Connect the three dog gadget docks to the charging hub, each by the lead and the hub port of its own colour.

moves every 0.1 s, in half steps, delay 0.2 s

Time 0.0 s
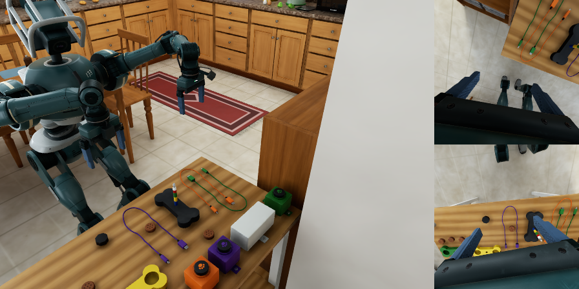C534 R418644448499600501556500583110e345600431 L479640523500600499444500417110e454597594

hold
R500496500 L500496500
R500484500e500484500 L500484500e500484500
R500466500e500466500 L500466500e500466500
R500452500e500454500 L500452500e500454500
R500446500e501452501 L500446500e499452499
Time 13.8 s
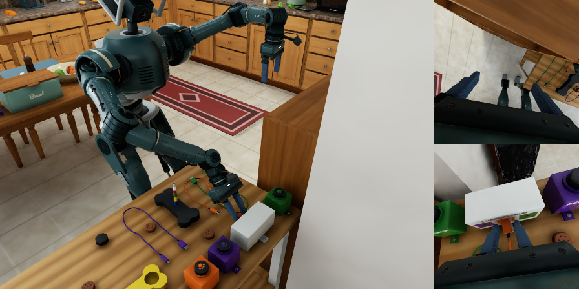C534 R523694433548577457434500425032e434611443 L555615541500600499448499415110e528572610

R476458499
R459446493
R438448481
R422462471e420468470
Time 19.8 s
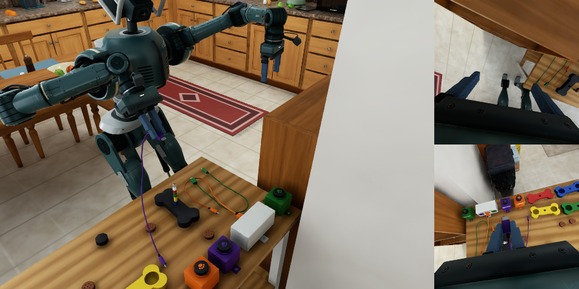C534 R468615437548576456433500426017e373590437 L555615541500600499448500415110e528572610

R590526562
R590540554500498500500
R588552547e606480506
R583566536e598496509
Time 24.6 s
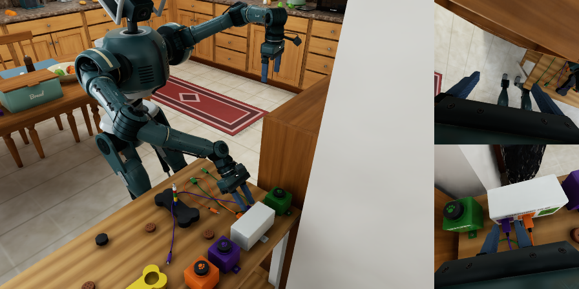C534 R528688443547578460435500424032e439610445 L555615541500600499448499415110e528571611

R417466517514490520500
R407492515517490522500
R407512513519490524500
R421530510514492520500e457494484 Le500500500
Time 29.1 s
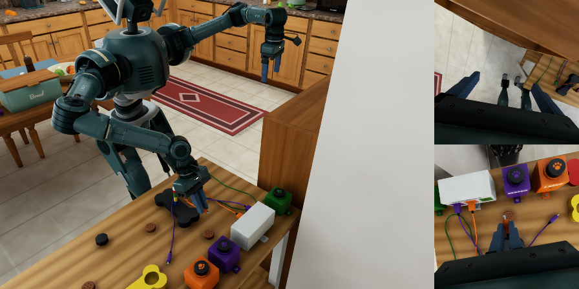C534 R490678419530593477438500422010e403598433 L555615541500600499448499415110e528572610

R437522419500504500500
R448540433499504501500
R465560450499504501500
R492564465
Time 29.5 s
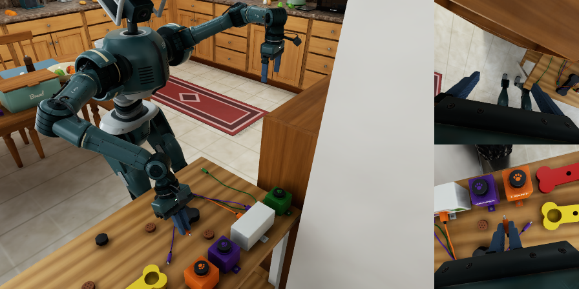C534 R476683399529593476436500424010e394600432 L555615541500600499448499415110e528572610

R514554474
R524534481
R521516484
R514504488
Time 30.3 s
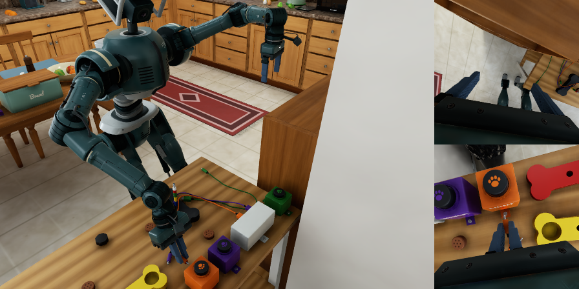C534 R478695392528593475435500424010e403607433 L555615541500600499448500415110e528572610

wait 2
R506498494
R510498490501502499500
R513500490
R510500490
R513500490
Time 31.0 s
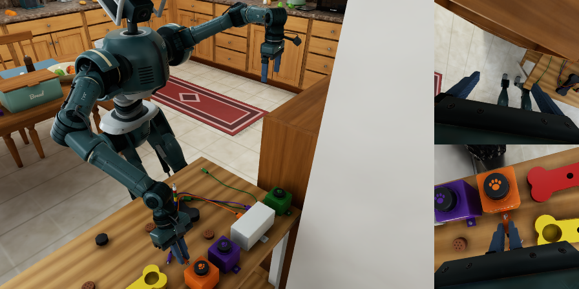C534 R480695390529593475434500425010e405607433 L555615541500600499448499415110e528572610

R514500488
R518500484
R522498480
R521500481
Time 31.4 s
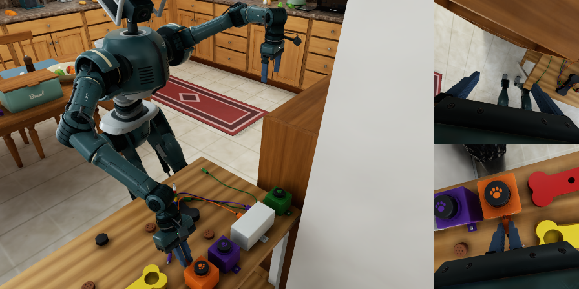C534 R482695388528593476434500425010e409609433 L555615541500600499448499415110e528572610

R517500483
R515498484
hold
hold
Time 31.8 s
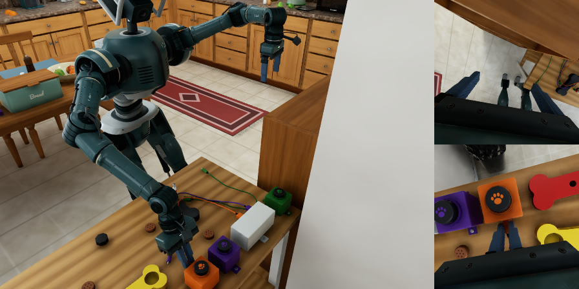C534 R483695387527594477434501425010e411610434 L555614541500600499448499415110e528572610

R508498491
R503498497
R501498499
R500498500497500497517
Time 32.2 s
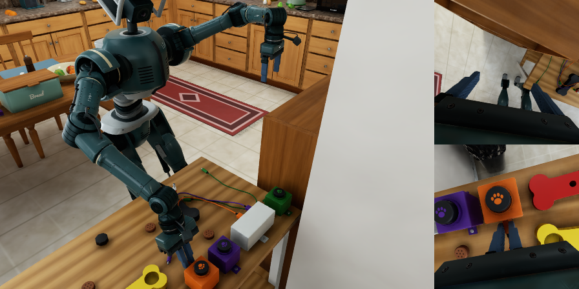C534 R483695387528593476434500425010e410609434 L555615541500600499448500415110e528572610

hold
hold
hold
R499498501
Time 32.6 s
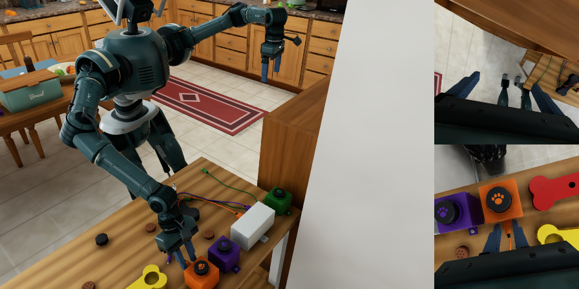C534 R483695387529593475434500425027e409609434 L555615541500600499448499415110e528572610

R497488503
R497474506500496500500
R497454517501482501500
R502438530501466501487
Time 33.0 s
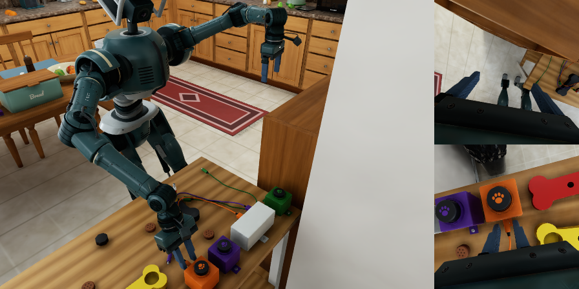C534 R483691388529593476436500423027e407607433 L555615541500600499448499415110e528572610

R503436542500448503500e465468496
R509446554499436501500
R515458559501428501500
R516470561501426501500
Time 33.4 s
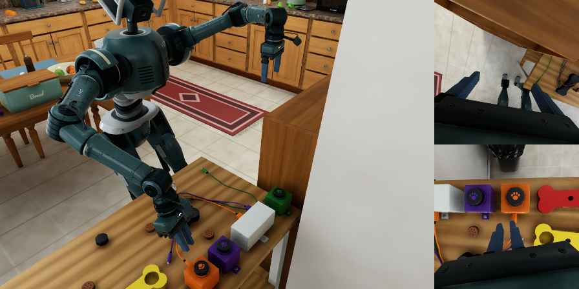C534 R484678398535593489470499404014e401602432 L555615541500600499448499415110e528571611

R516478561500424503500
R515484559499424501500
R516488558499424501500
R515492556500424503500
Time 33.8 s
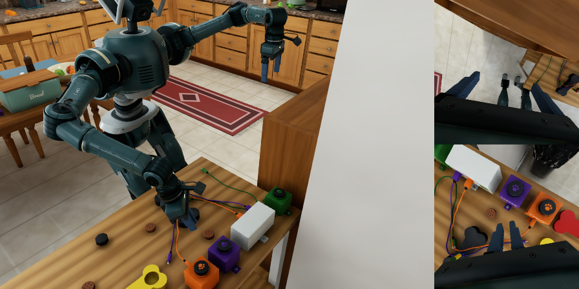C534 R487674409535593506518500402014e401602432 L555615541500600499448499415110e528571611

R515496556500424503500
R513496555499424501500
R511496552499424501500e538498507
R509498551499424501500e543500508
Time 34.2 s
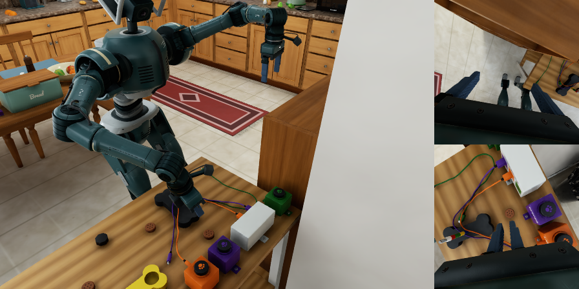C534 R490673422524594525572500431014e407603433 L555615541500600499448500415110e528571611

R509498551499426501500e544498509
R506500551497424500500
R504498551497424500500
R501500551499424501500
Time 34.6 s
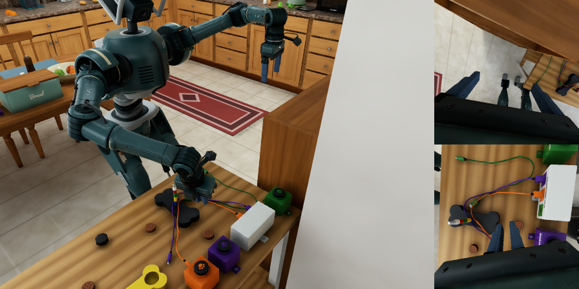C534 R492672432509594532596500472014e416603435 L555615541500600499448500415110e528571611

R498500551499424501500
R494502550497426500500
R489502548499426499500
R485504550499424499500
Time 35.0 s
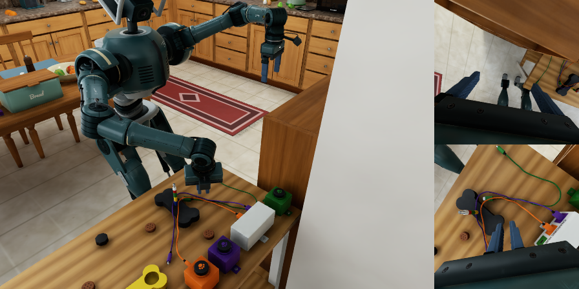C534 R491672442491595531596500527014e423603437 L555615541500600499448500415110e528571611

R478506548497424500500e514490505
R470508546497426500500
R464514540500426500500
R461522540500426500500
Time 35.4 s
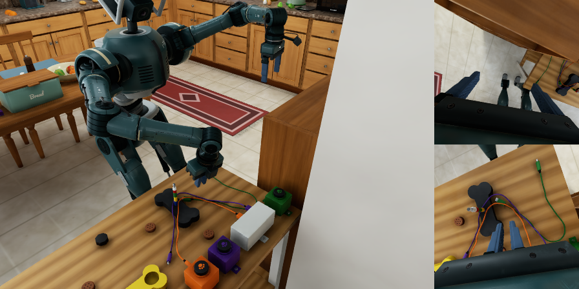C534 R486674454476595519563500578014e426602438 L555615541500600499448499415110e528571611

R465534536500430500500
R471544533499434499500
R479552527499442499500
R488554521500454500500
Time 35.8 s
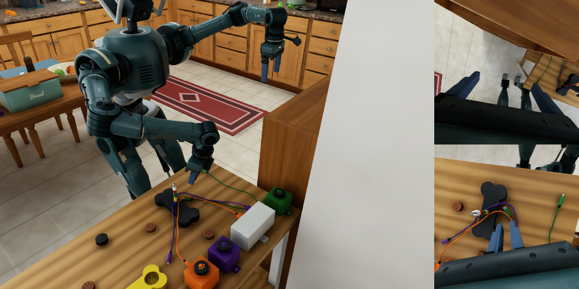C534 R480680460471595506522500597014e426604438 L555615541500600499448499415110e528571611

R495546514500470500500
R497536509500484500500
R499522504e506504503
R500512503e504498501
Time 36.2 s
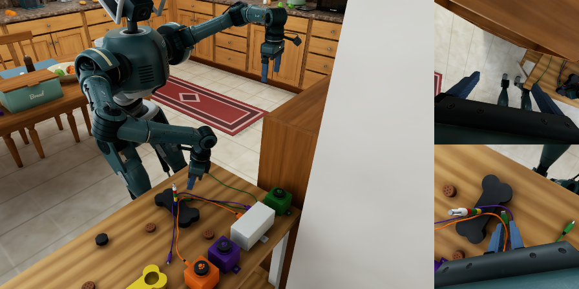C534 R478690464471596499498500600014e429608439 L555615541500600499448499415110e528571611

R501502501
hold
hold
hold
R497506503500504500500
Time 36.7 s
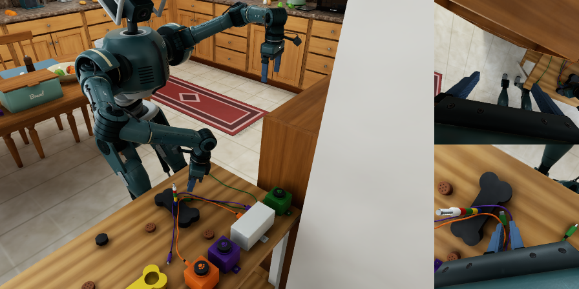C534 R478691464471596499497500600014e429608440 L555615541500600499448499415110e528572610

R494512506500506500500
R492520509500508500500
R490524510501510499500
R492528509501508499500
